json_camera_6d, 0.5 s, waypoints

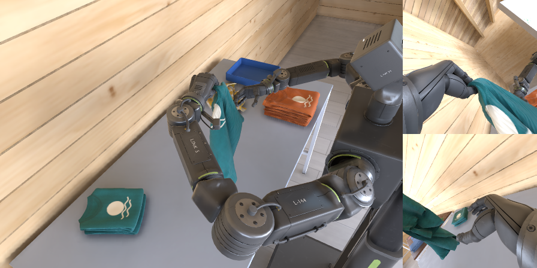R 171 -123 1139, -39 77 -51, -91 -24 34, 57, tips 13 5 104, 18 74 105, 3 74 105, -10 75 102, -22 73 92. L 39 -140 849, 34 -11 93, -17 97 18, 0, tips 14 -31 105, 17 -45 106, 4 -43 106, -10 -38 102, -23 -40 92. Base. Camera 981, -5 -73 -68
{"right": {"position": [0.171, -0.123, 1.139], "rotation": [-0.137, -0.592, -0.794, -0.911, -0.240, 0.336], "gripper": 0.057, "thumb": [0.013, 0.005, 0.104], "index": [0.018, 0.074, 0.105], "middle": [0.003, 0.074, 0.105], "ring": [-0.010, 0.075, 0.102], "little": [-0.022, 0.073, 0.092]}, "left": {"position": [0.039, -0.140, 0.849], "rotation": [0.923, 0.223, -0.312, -0.173, 0.968, 0.180], "gripper": 0.000, "thumb": [0.014, -0.031, 0.105], "index": [0.017, -0.045, 0.106], "middle": [0.004, -0.043, 0.106], "ring": [-0.010, -0.038, 0.102], "little": [-0.023, -0.040, 0.092]}, "base": [0.000, 0.000, 0.000]}

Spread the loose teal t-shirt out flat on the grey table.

{"right": {"position": [0.146, -0.107, 1.117], "rotation": [-0.099, -0.642, -0.760, -0.954, -0.157, 0.257], "gripper": 0.058, "thumb": [0.013, 0.005, 0.104], "index": [0.018, 0.074, 0.105], "middle": [0.004, 0.075, 0.105], "ring": [-0.010, 0.075, 0.102], "little": [-0.023, 0.076, 0.091]}, "left": {"position": [0.039, -0.140, 0.850], "rotation": [0.829, 0.346, -0.439, -0.274, 0.936, 0.220], "gripper": 0.000, "thumb": [0.018, -0.066, 0.087], "index": [0.016, -0.023, 0.096], "middle": [0.004, -0.032, 0.100], "ring": [-0.010, -0.039, 0.102], "little": [-0.023, -0.040, 0.092]}, "base": [0.000, 0.000, 0.000]}
